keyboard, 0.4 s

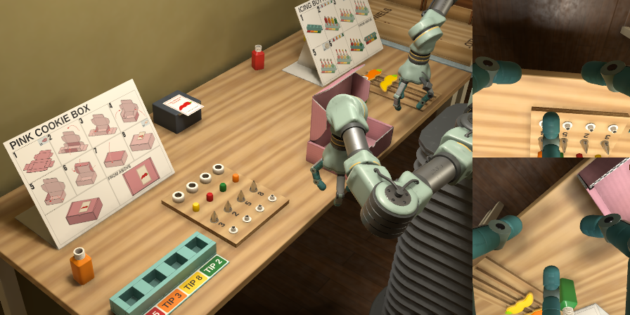R 536 986 1648, -4 100 6, -94 -6 33, 61, tips 0 -38 146, 33 19 146, -33 20 147. L 260 983 1200, 0 100 0, -7 0 -100, 59, tips 0 38 139, 32 -19 139, -32 -19 139. Base. Camera 1123, 1 59 81, 100 -1 0

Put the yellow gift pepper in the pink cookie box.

R> d4 r2 w62 k1 e27
